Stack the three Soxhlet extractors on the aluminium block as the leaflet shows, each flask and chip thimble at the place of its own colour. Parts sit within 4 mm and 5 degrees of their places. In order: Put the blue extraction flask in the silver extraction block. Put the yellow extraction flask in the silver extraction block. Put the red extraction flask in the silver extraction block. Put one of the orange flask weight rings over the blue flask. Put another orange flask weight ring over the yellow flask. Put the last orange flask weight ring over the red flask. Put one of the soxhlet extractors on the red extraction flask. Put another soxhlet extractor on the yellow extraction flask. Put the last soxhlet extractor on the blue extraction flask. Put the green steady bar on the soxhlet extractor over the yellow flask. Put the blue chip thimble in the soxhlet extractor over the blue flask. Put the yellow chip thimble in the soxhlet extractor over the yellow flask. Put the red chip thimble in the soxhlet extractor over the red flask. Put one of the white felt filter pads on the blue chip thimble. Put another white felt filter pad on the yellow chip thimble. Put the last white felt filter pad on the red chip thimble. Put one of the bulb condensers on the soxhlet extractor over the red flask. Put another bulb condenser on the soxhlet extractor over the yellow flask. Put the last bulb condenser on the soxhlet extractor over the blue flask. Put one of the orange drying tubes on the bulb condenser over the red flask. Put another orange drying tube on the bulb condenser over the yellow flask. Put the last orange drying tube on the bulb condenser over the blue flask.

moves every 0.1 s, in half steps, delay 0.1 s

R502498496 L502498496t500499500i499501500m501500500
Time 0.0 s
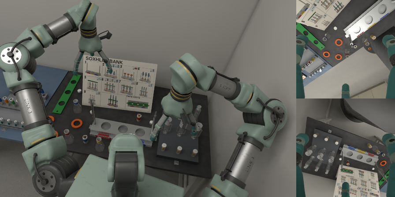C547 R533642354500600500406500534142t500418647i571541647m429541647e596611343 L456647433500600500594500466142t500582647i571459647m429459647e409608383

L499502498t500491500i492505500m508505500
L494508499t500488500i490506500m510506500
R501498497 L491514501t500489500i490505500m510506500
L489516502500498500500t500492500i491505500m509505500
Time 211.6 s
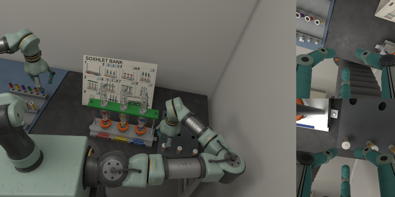C547 R544718384500600500586500449036t500474647i523514647m478513647e579655323 L395683435500600500577500563044t500530647i526485647m474485647e335625396

hold
R497506499
hold
hold
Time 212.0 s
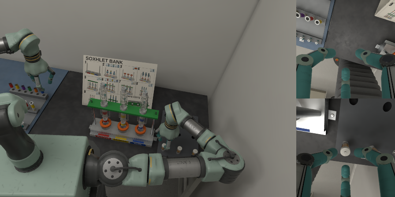C547 R545723385500600500586500449036t500474647i523514647m478513647e579655324 L395683435500600500577500563044t500530647i526485647m474485647e335625396

hold
R498508497
R498522497
R500538496
R499546498
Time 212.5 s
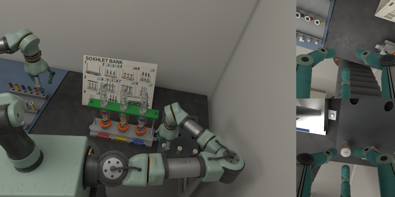C547 R544724385500600500586500449036t500474647i523514647m478513647e579656324 L395683435500600500577500563044t500530647i526485647m474485647e335625396

R499546498
R499538498
R499522498
hold
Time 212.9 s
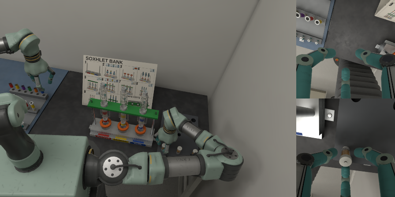C547 R545733385500600500586500449036t500474647i523514647m478513647e579655326 L395683435500600500577500563044t500530647i526485647m474485647e335625396

hold
Rt500505500i496497500m504498500
Rt500506500m505497500
Rt500506500i495497500
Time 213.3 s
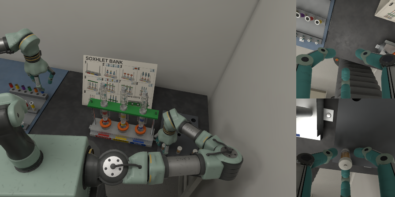C547 R545735385500600500586500449035t500475647i522513647m478513647e579655326 L395683435500600500577500563044t500530647i526485647m474485647e335625396

Rt500506500i495497500m505497500
Rt500506500i495497500m505497500
Rt500506500i495497500m505497500
Rt500501500i495497500m501499500
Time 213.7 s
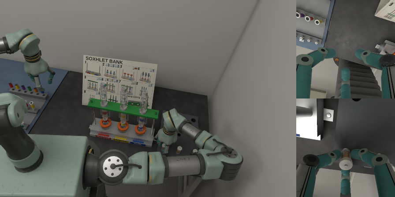C547 R545735385500600500586500449021t500483647i517509647m484509647e579655326 L395683435500600500577500563044t500530647i526485647m474485647e335625396

R498498497t500504497i495497497m505497497
Rt500507496i492495495m509494495
Rt500506497i494497496m508496496
hold
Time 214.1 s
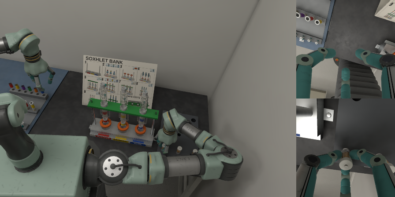C547 R545735385500600500586500449018t500484647i515509647m484509647e579655326 L395683435500600500577500563044t500530647i526485647m474485647e335625396

hold
R499480498m507496497
R499462498
R497440499
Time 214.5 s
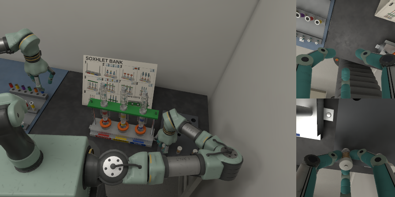C547 R545735384500600500586500449018t500484647i515509647m485509647e579656326 L395683435500600500577500563044t500530647i526485647m474485647e335625396

R493426497
R485406495500502500500
R475390494
R460380496500504500500
